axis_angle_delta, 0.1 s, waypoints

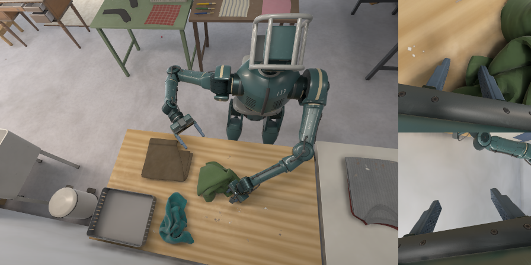R 363 -314 1173, 69 69 -21, -71 71 -2, 90. L 538 -108 817, 18 -30 -94, -73 -68 8, 51. Base. Camera 715 -135 2035, -41 -17 -90, -15 98 -11

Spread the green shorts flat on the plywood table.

right position: 0.0 0.0 0.0; rotation: -0.74 -0.47 0.47 0.6
left position: 0.0 0.0 -0.2; gripper: 4.3
base: 0.0 0.0 0.0
